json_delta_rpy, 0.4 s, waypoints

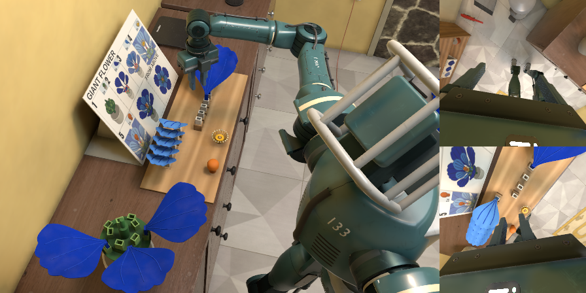R 256 -595 225, 0 4 -100, -94 -34 -1, 26. L 407 235 297, 0 0 -100, 0 -100 0, 110. Base. Camera 467 447 1242, -17 -61 -78, -98 21 5

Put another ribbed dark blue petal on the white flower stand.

{"right": {"position": {"x": -36.9, "y": -75.9, "z": -37.5}, "rotation": {"roll": 0.1, "pitch": 0.1, "yaw": -37.7}}, "left": {"position": {"x": 0.1, "y": -0.2, "z": 0.4}}, "base": {"forward": -0.1, "left": 0.1, "turn_left": 0.0}}
